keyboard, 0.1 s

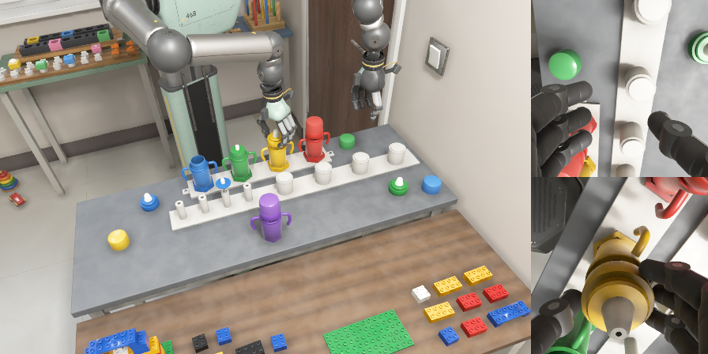R -23 802 1048, 2 100 -2, 80 -3 -59, 55, tips 0 -39 144, 23 24 145, 0 34 147, -23 26 146. L 258 721 1052, 0 100 0, 29 0 -96, 46, tips 0 33 145, 23 -30 147, 0 -31 147, -23 -30 146. Base. Camera 933, -5 68 73, 100 7 0

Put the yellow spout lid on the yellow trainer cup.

R> q1 x1 thumb 0 -1 -1 index 0 2 0 L> x1
